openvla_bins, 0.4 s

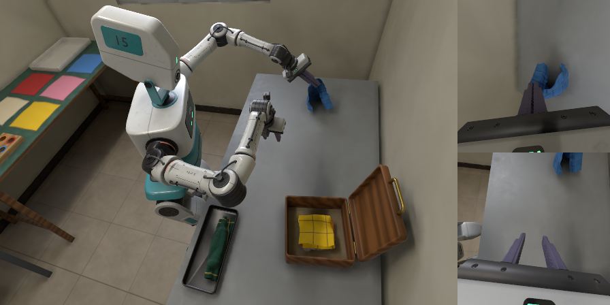R 180 -64 1123, 29 30 91, 92 19 -35, 46. L 422 -333 1308, 79 38 48, -61 50 61, 3. Base. Camera 1052, -15 -62 -77

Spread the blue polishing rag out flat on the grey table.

129 128 129 148 130 116 97 100 119 96 130 131 135 0 128 128 128
